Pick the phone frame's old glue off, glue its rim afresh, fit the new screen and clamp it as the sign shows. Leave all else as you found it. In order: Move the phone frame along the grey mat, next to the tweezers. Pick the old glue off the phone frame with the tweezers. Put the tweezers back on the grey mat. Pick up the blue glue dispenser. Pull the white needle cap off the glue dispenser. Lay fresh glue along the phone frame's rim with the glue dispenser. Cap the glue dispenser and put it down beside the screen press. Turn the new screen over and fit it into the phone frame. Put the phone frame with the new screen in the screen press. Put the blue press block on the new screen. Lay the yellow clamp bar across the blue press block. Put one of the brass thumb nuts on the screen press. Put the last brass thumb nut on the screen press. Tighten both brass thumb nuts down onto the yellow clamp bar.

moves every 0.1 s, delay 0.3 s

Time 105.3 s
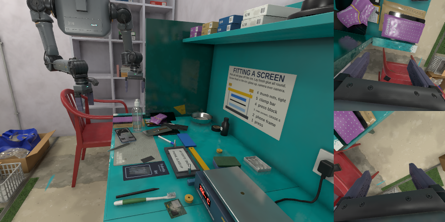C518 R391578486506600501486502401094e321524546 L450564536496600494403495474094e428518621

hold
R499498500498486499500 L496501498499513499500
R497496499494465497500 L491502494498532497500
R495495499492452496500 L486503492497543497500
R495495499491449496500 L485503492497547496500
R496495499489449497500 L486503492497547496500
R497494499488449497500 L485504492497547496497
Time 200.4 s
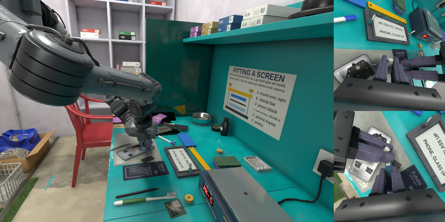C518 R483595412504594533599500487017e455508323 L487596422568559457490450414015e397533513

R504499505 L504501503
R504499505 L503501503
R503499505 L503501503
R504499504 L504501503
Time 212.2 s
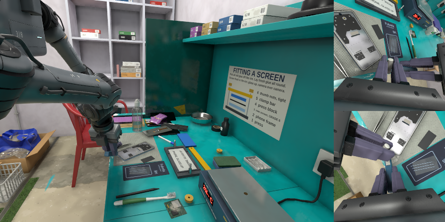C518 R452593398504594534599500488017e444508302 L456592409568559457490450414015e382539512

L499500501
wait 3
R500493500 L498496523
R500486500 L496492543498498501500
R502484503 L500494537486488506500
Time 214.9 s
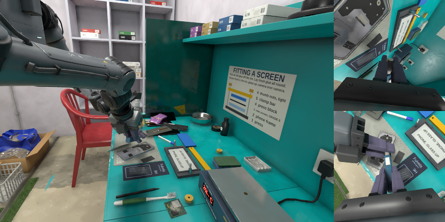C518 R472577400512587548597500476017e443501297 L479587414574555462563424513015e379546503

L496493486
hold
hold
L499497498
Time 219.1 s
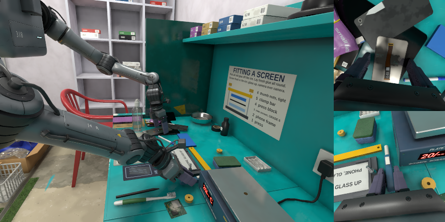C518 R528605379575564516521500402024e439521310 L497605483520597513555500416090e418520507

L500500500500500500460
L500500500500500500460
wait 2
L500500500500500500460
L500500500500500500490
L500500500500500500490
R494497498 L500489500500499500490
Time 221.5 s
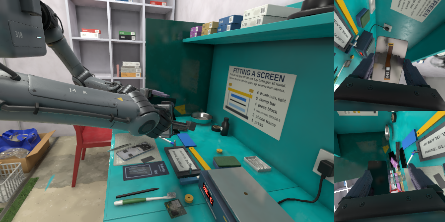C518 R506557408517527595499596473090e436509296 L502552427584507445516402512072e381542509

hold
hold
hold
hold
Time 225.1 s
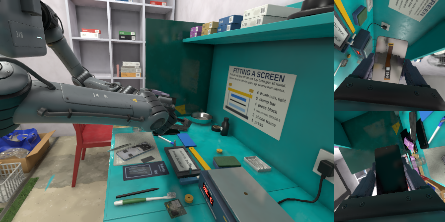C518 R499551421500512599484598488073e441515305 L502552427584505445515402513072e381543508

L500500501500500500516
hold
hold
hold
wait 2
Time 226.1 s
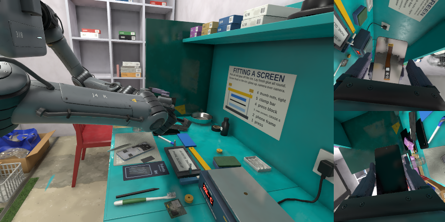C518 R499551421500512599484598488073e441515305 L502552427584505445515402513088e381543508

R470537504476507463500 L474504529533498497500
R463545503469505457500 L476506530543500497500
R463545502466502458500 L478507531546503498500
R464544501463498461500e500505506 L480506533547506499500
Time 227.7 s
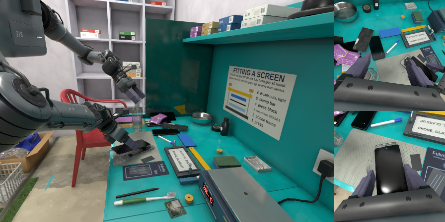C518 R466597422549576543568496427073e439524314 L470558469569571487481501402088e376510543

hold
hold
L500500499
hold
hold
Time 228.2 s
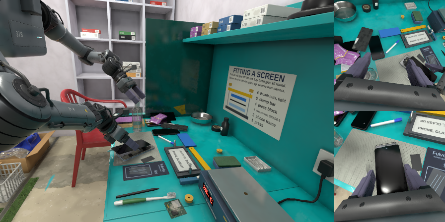C518 R466597423549576543568496427073e439524314 L470559468569571486481500402088e376510543

R504503504500500501500
R508507507
R510508509500500502500
R508507509
R505506505
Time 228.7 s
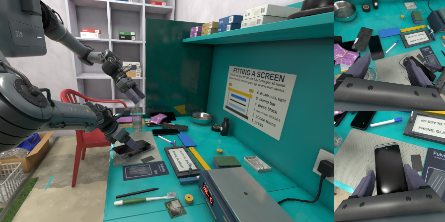C518 R467598423549576543568497427073e439524315 L470559468569571486481500402088e376511543

R502505502
R500504500
R500503500
hold
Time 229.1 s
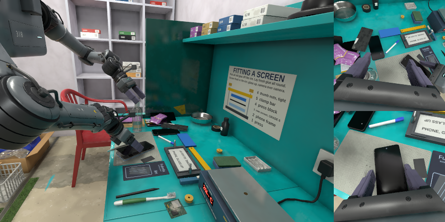C518 R470601426548577543568498427073e440526319 L470559468569571486481500402088e376511543

R501500501
R501500503
R501500505
R501501503501500501500
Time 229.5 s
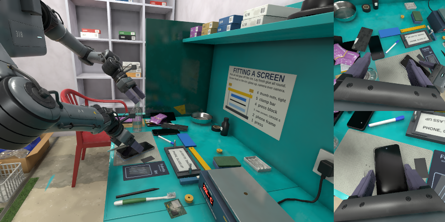C518 R470602427548577543568498427073e440526319 L470559468569571486481500402088e376511543

R501502502503500502500
R502503500504500500500 L500500500
R502502500503500498500
R501501501
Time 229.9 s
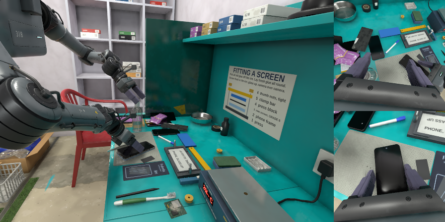C518 R471603428547577544568500427073e440526320 L470559468569571486481500402088e376511543

R501500501500500500516
hold
hold
hold
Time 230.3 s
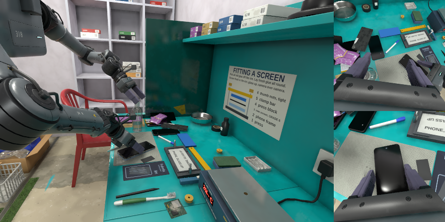C518 R471603428548575546568501427073e440526320 L470559468569571486481500402088e376511543

hold
hold
hold
hold
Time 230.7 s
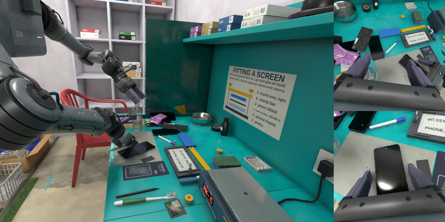C518 R471603428548575546568501427089e440526320 L470559468569571486481500402088e376511543

R502503502498500502500
R504504505495500504504
R505504507494500505500
R505504505494500504460
R503502502496500503460
R501500500499500501460
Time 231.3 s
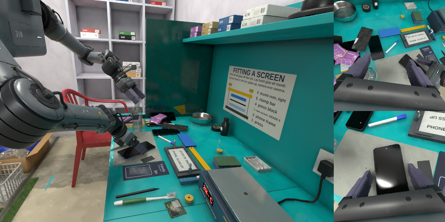C518 R473604430545579543568501427089e440527322 L470559468569571486481500402088e376511543

R499500500500500500460
R499500500500500500460
R499501500500500500490
R499497500500500500490 L500498497500501500500
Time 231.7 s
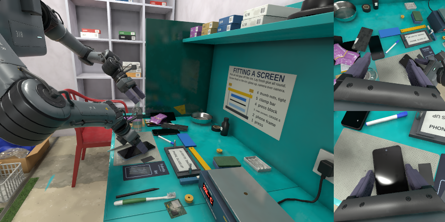C518 R474605430542582539568500427077e441528325 L470559468569571486481500402088e376511543

R499482500500500500490 L499485481499508502500
R501465498 L497471463499516504500
R506460487 L498464457499519504500
R508467475 L497463456499520504500
R509482463 L495464455498520504500
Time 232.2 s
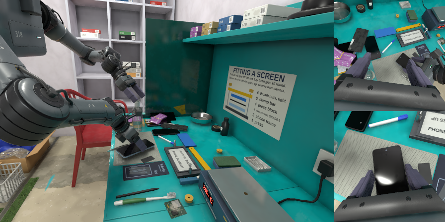C518 R473600431542582539568500427077e441527325 L469554463567572480473499404088e379511542

R510494458 L495464455498519504500e547481484
R508498472 L496464456499517506500e552464485
R504499491 L496464458500514509500e554450482
L495464461502512511500e552442476
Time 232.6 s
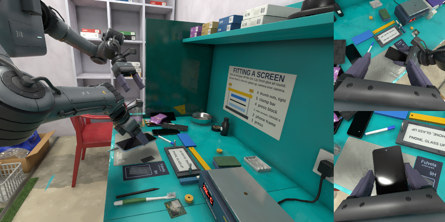C518 R476589418542582539568500427077e441521314 L467538443554574460446494416088e397508536

L494465460503511513500e546435473
L494465458503510513500e539434467
L495464459503510513500e530436465
L494464460502510513500e521437463
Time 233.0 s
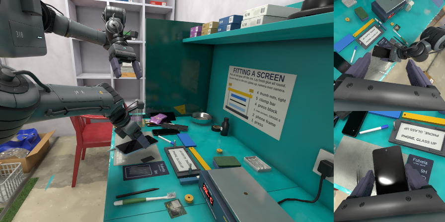C518 R477589414542582539568500427077e440518308 L465523425534581452431487429088e420488527

L494467463502509512500e514444463
L496479477501506507500e506466477
hold
L500499500
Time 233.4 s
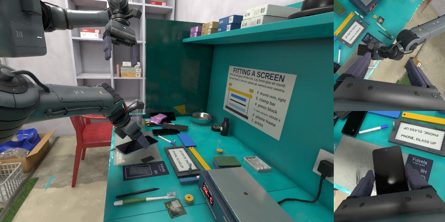C518 R477589413542582539568500427077e440518308 L462507407510588453425476439088e433460511

hold
B501500500
B508501497
B521502491
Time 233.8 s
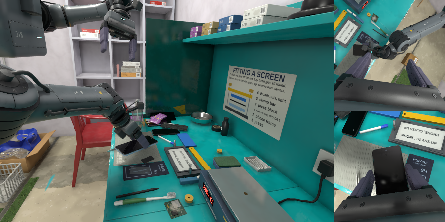C518 R477589413542582539568500427077e440519308 L461504403505588454424473441088e435451505

B536503484
B548504479
B555505476
B558505475
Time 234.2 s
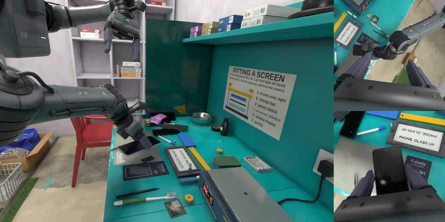C518 R482589413543582539567500426077e442519308 L466504403504588453423473443088e440451506

B557505475
B552504477
B544504481
B532503486
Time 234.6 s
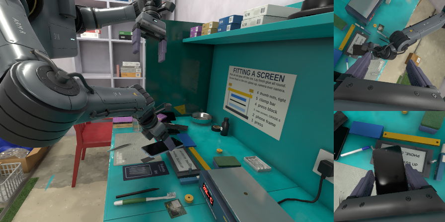C518 R507589411546582535561500421077e457519309 L489504403501588453419473449088e469451506

B517502492
hold
hold
L498501500
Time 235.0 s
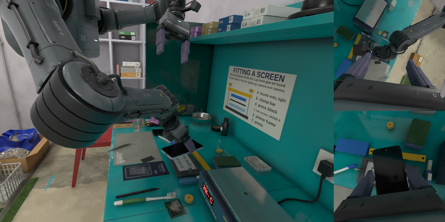C518 R524588409547582533557500418077e470519310 L506503401498588453416473453088e493451506

R501499500
hold
hold
hold
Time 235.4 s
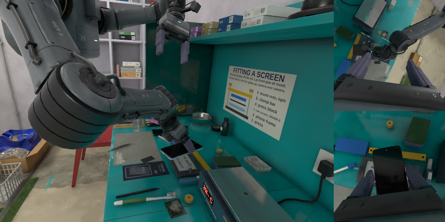C518 R523589408547582533557500418077e471519310 L505504401498588453416473453088e495451505

R498500503496482501500
R497500507493463503500
R498500507493457503500
R496500506495456502500
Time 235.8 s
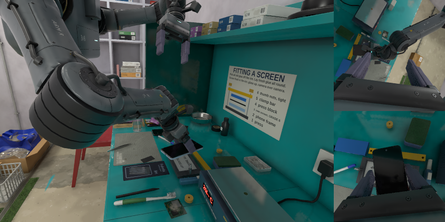C518 R523589409546582534560500420077e471519310 L505504401498588453416473453088e495451506

R494501506499455500500
R495502505502457499500
R496505505504463499500
R497510505504472499500
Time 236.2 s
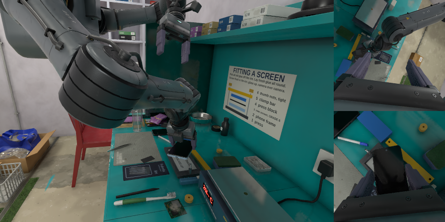C518 R521589412516587547596497473077e479512312 L506504401498588453416473453088e495451506

R498518503503484499500
R499522501
R499516499
hold
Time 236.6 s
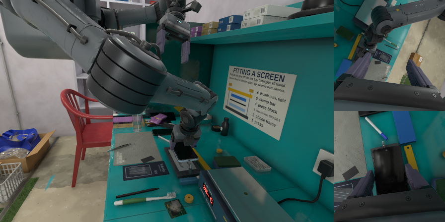C518 R520593414492584554597495523077e486509318 L506504401498588453416473453088e495451505

hold
hold
hold
hold
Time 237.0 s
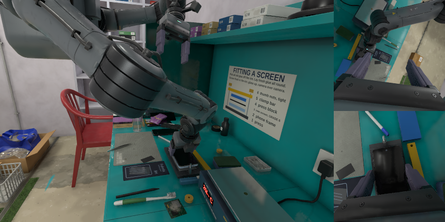C518 R520598414491584554597494524077e486511320 L506504401498588453416473453088e495451506

hold
R500499500
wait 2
R500503502500499500500
R499506504500498501500
R499507504
R500506501
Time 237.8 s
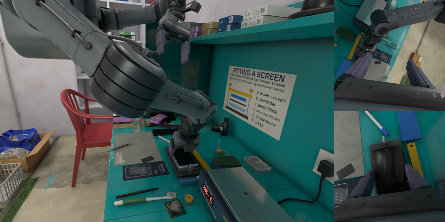C518 R520598414491584554597494524077e486511320 L506504401498588453416473453088e495451506

R500504499
R500503499
R498501501
R497500502
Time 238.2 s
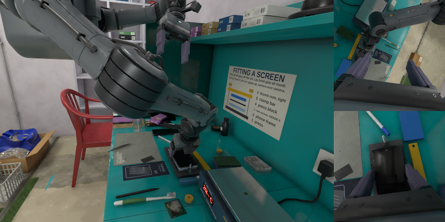C518 R519601415490584554596495526077e487512323 L506504401498588453416473453088e495451506

R498502501500500502500
R499503500501500505500
R500503500501500505500
R500502499501500502515
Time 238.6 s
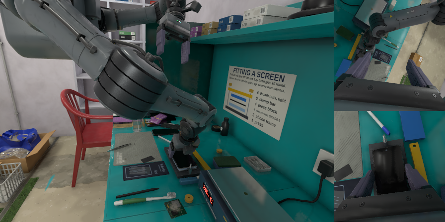C518 R519602415490584554596495526077e486513323 L506504401498588453416473453088e495451506

hold
hold
hold
hold
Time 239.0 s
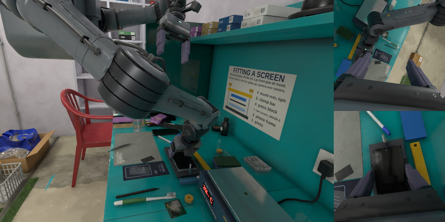C518 R519603415485582556597500526077e487513325 L506504401498588453416473453088e495451506

hold
R501497500
R502481495
R505466494
R509468509502500501500
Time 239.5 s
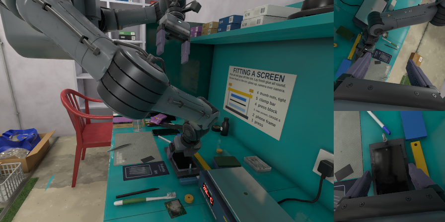C518 R519603415485582555597500526092e487513325 L506504401498588453416473453088e495451506

R511477532504501502494
R510488548505501502500
R510496553505500501491
R511500552505500501500
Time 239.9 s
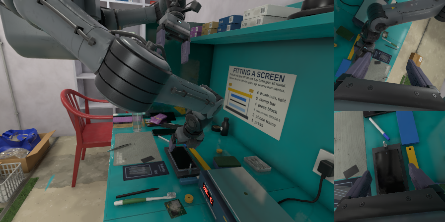C518 R521592415485581556597500526092e488509322 L506504400498588453416473453088e495451506

R511500552505501501500
R510504551505501501497
R507511546505501501500
R503522533
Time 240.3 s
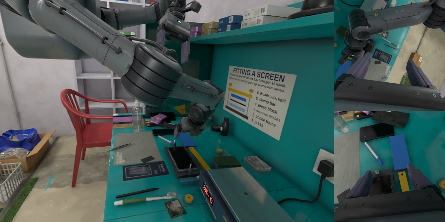C518 R526589437483576562597500525083e494511339 L506504401498588453416473453088e495451505

R499529519
R498520508
R499507502500500500500
hold
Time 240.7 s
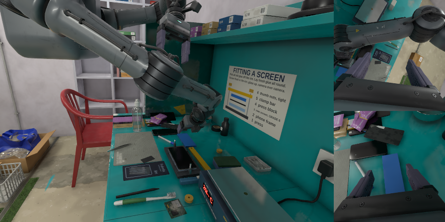C518 R530594457483572567597500524080e496513359 L506504401498588453416473453088e495451505

hold
R499507508
R498514514
R497515512
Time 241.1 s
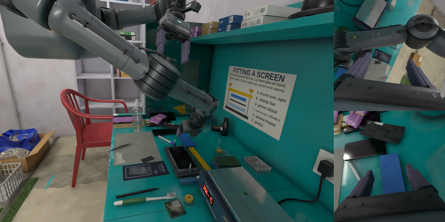C518 R530599459483572567597500524080e495515364 L506504401498588453416473453088e495451505

R499512503500500499460
R501506498500500499460
R500502498500500500460
hold
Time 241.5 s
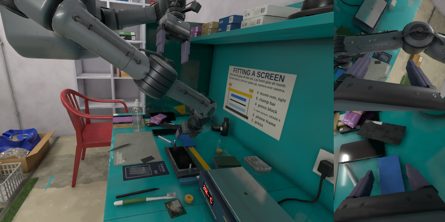C518 R529604463483572567597500524080e493516371 L506504401498588453416473453088e495451506

hold
R500500500500500500460
R500500500500500500460
R500500500500500500490
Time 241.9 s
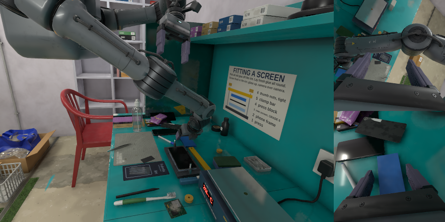C518 R529605463483572568597500524073e493516371 L506504401498588453416473453088e495451506

R500497500500500500490
R500479500500500500490
R500461497
R499459482
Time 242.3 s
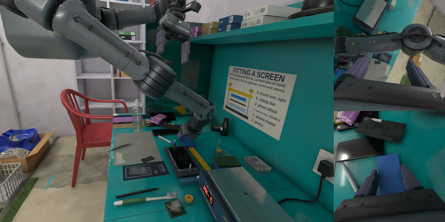C518 R529605463483572568597500524057e493516371 L506504401498588453416473453088e495451506

R494469466
R490484453e496501446
R488495446500499501500
R488500443
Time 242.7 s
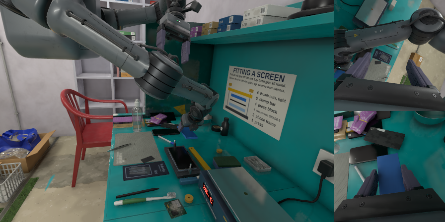C518 R528591458484572567597499524057e496513359 L506504401498588453416473453088e495451506

R489500443
R489503445
R490509451500499500500
R494519470
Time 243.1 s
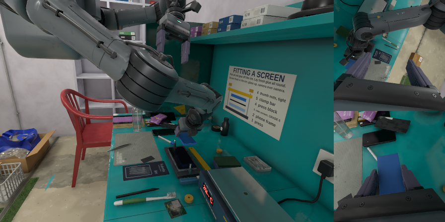C518 R523588434483572567597500525057e492513335 L506504401498588453416473453088e495451506

R498525489
R500518500
hold
R501501499500500500500
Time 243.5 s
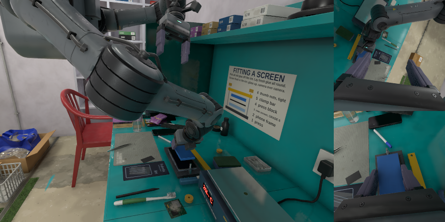C518 R519594416482572567597500525057e485512320 L506504400498588453416473453088e495451506

hold
hold
R500505501
R500510501500500500517
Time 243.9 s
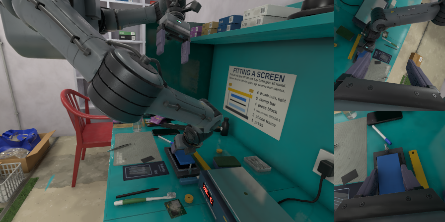C518 R519597416482572567597500526057e485513321 L506504401498588453416473453088e495451506

R499508501
hold
hold
hold
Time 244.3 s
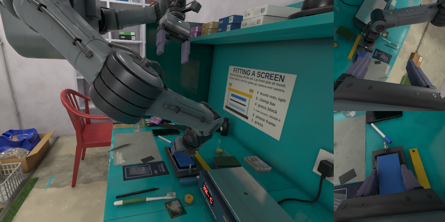C518 R519600417482572567597500526057e485514322 L506504401498588453416473453088e495451506

hold
R501497499 L501503501500500500493
R502483492 L508521504500502498500
R504469483499502500495 L517541508500503496486
R503473469496512500500 L520550509500503495500
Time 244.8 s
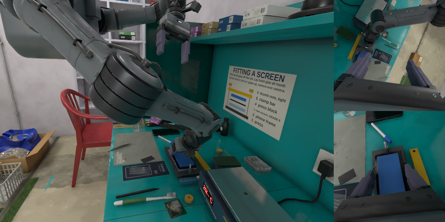C518 R519600417482572567597500526074e485515323 L506504401498588453416473453088e495451506

R501485459493524501489 L519550509499503495483
R498495452493531501500 L518551510499504495500
R498499448494535500489 L519551511500504495493
R499500446497537499500 L520549510500503495500
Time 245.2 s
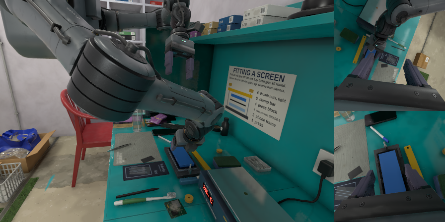C518 R520590407491575566599501513074e481510313 L513521404501588453412478457068e495459508

R499501445499537498494 L520549510500503495493
R498501445501536497500 L520550510500503494500
R498500447503536496494 L520550511500503494493
R499502450505536495500 L520550511500503495500e498521498
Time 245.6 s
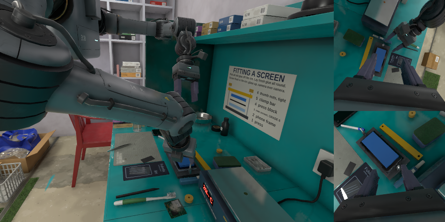C518 R519589384524579556592500460052e462505293 L522544408505588452409484462054e495471511

R502506457506532494500 L520550510501504495494
R506518475505519496500 L520549510501504495500
R509527492502506498500 L519549509500503495495
R508520501500501499500 L518548507500502495500
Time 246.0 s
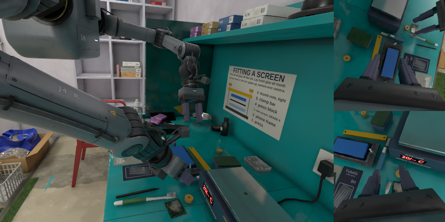C518 R517590361555575538558499418046e445496282 L531566412509587452406492467041e494482511

L515547504500502496500
L510543495
L506536490500500499500
L503521493
